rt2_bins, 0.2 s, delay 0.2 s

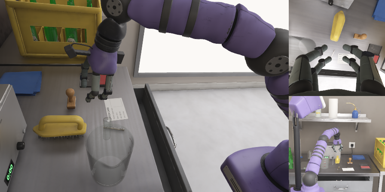R 303 636 1094, 9 24 -97, 96 22 15, 38, tips 18 -31 146, 18 23 145, -18 23 145, -18 -23 145. Camera -138 638 1442, 73 -27 -63, -23 -96 14

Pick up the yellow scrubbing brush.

0 125 139 108 133 126 104 166 128 128 128 128 128 128 128 128 128 128 128 128
